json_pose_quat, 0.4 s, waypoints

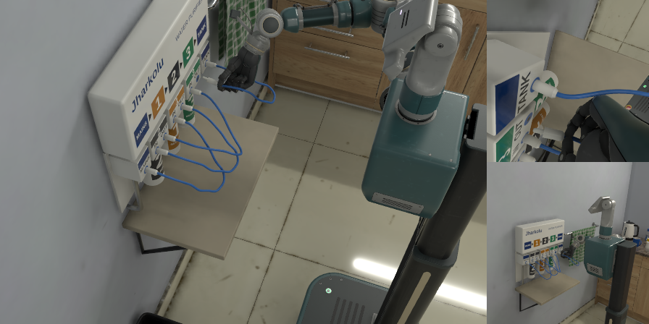R 554 -205 233, 36 92 -17, 5 -20 -98, 0, tips 18 40 106, 19 51 108, 7 45 61, -10 44 55, -22 42 50. Camera 102 869 1436, 20 -57 -80, -94 -34 1
{"arm": {"position": [0.554, -0.205, 0.233], "rotation": [0.625, -0.758, 0.097, -0.159], "gripper": 0.000, "thumb": [0.018, 0.040, 0.106], "index": [0.019, 0.051, 0.108], "middle": [0.007, 0.045, 0.061], "ring": [-0.010, 0.044, 0.055], "little": [-0.022, 0.042, 0.050]}}

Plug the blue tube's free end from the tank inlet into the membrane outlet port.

{"arm": {"position": [0.557, -0.204, 0.233], "rotation": [0.616, -0.765, 0.136, -0.130], "thumb": [0.020, 0.055, 0.097], "index": [0.022, 0.036, 0.097], "middle": [0.007, 0.045, 0.062], "ring": [-0.011, 0.044, 0.055]}}
